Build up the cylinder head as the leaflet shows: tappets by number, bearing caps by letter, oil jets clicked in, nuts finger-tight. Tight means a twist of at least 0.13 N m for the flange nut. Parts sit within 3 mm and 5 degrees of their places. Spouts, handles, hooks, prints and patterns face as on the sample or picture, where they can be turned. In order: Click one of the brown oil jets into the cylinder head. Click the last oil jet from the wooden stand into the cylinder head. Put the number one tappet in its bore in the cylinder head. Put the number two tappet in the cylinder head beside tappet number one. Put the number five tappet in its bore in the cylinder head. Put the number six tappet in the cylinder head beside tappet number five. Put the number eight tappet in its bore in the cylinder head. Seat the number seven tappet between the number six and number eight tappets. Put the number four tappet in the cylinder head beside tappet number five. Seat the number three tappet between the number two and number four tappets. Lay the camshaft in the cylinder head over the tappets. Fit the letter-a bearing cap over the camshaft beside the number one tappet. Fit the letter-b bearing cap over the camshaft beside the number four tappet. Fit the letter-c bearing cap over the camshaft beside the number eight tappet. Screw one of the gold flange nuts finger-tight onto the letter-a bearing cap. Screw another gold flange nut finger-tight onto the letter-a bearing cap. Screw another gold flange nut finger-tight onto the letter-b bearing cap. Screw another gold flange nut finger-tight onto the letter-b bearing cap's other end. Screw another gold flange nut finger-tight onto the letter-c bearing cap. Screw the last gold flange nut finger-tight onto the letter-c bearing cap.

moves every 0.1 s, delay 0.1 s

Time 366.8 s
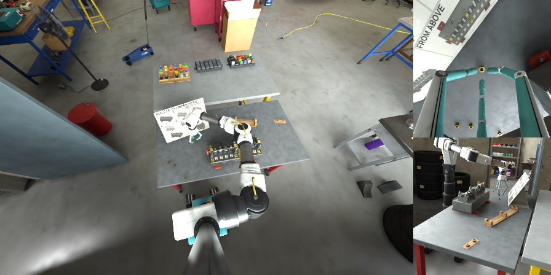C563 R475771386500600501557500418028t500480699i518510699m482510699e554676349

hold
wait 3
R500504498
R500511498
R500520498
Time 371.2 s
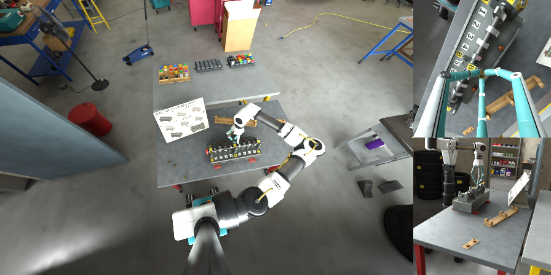C563 R553732366499600501477499597012t500488698i510506699m488507699e624654314

hold
R500501499500498499500
hold
hold
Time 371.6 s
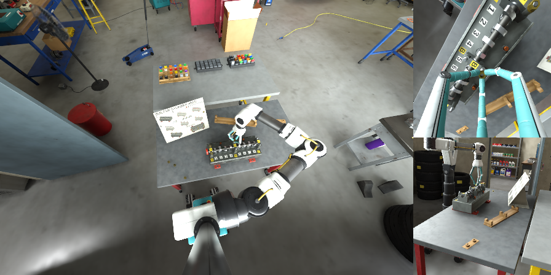C563 R554733366500600500471500596012t500488698i510506699m488507699e625654312

R499499498
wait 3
R499500499500494500500
R499502499500488500500e502497498
R499505499500482500500
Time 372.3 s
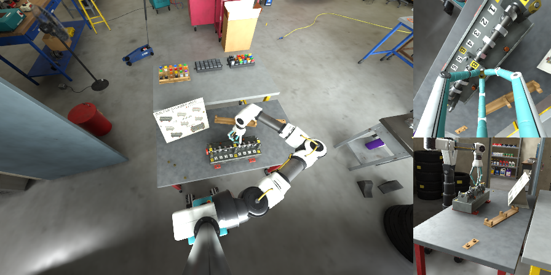C563 R554733365500600500468500595012t500488698i510506699m488507699e625654312

R499508498500481500500
R499509498500485500500
R499509498
R499507499
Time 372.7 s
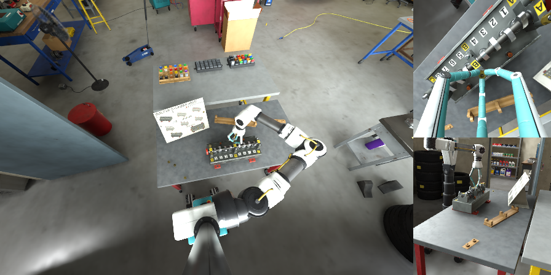C563 R554736365500600500450500587012t500488698i510506699m488507699e625654312

R499506499501500500500
R500503499501504500500
R499501499500511500500
R499500500500531500500
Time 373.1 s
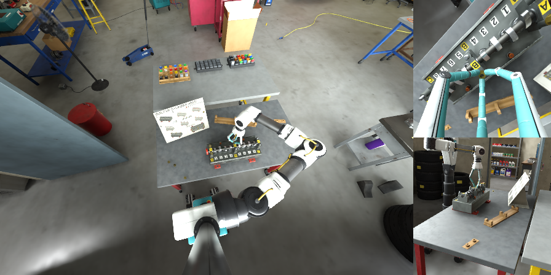C563 R554738366500600500451500587012t500488698i510506699m489507699e625655313

R499500500500551500500
R499500500500566500500i483493494
R499499500500573500500
R499500500500576500500e502499498
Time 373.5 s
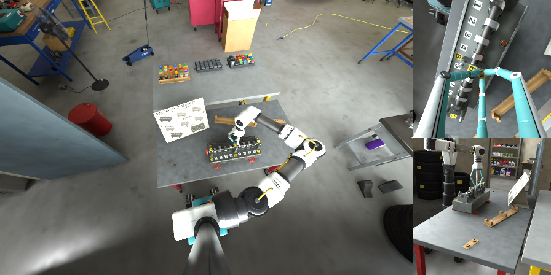C563 R554738366500600500504500600012t500488698i511506699m489507698e625655313

R499500500500576500500
R499499499500576500500
R500499499500576500500
R500499499500576500500
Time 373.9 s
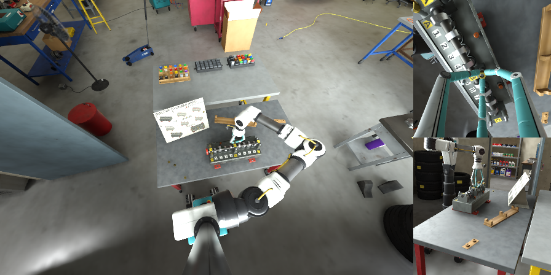C563 R554738366500600500579500562012t500488698i510506699m489507698e625655313

R499500499500576500500e502498498
R499500499500576500500
R499499499500576500500m516489493
R499499499500576500500
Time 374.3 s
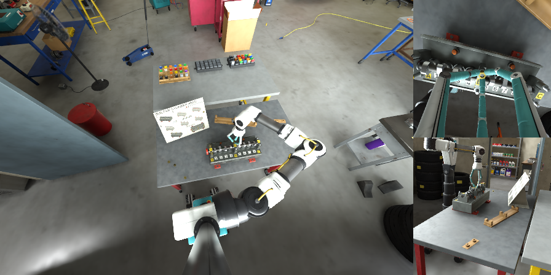C563 R554738366500600500598500480012t500488698i511506699m489507698e625655313

R499499498500576500500
R499499498500576500500
R499499498500576500500
R499499498500576500500e501500498
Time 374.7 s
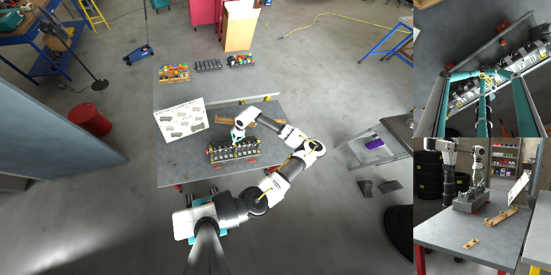C563 R554738366500600500549500413012t500488698i511506699m489507698e625655312

R499499499500576500500
R498499499500575500500
R498499499500575500500
R498499499500576500500e501500499
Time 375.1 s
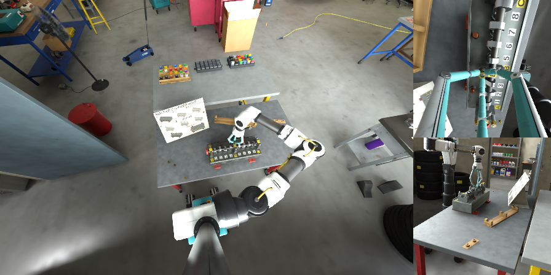C563 R554739366500600500465500406012t500488698i511506699m489507698e625657312

R498499499500576500500
R498499499500576500500i482493493m515489493
R498499499500576500500
R499499499500576501500e501500498
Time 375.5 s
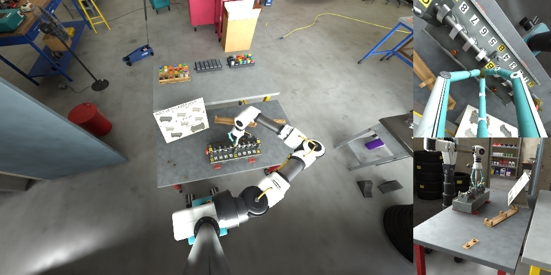C563 R554739366500600500406500465012t500488698i511506699m489507698e624657313

R499499499500572501500
R499499499500552500500
hold
R498499500500511500500
